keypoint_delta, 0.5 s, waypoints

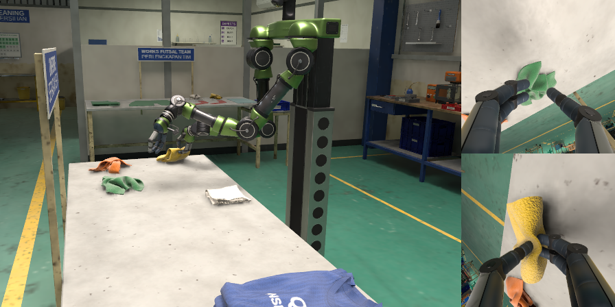R -272 569 2414, -39 86 33, 65 52 -56, 3, tips 0 -15 145, 12 6 145, -12 6 145. L -344 453 1935, -36 93 -12, -31 -24 -92, 27, tips 0 22 146, 12 -22 146, -12 -22 147. Base. Camera 1441, 0 23 97, 100 -1 0

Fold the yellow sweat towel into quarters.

R538536467491491506484488512t500523488i500483492m500483492 L500500500501501504498499496t500500500i500500500m500500500 B500500500
